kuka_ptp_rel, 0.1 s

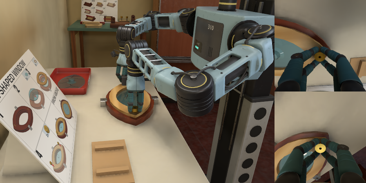R joints 68 72 -77 128 80 -88 -164, 372 -252 60, 0 0 -100, -77 -63 0, 2, tips 18 -9 132, 19 10 132, -19 10 132, -19 -9 132. L joints 68 25 -77 108 -109 99 161, 396 33 59, 0 0 -100, 16 99 0, 2, tips 19 7 132, 19 -11 132, -19 -9 132, -19 8 132. Torso joints 666. Base. Camera 602 845 493, -23 -89 -40, -97 24 3

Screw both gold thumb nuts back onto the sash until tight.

R: GRIP(0.1)
L: GRIP(0.0)
L: SET_index({index_x 0.0, index_y 1.2, index_z -0.5})
L: SET_middle({middle_x 0.0, middle_y 1.3, middle_z -0.3})
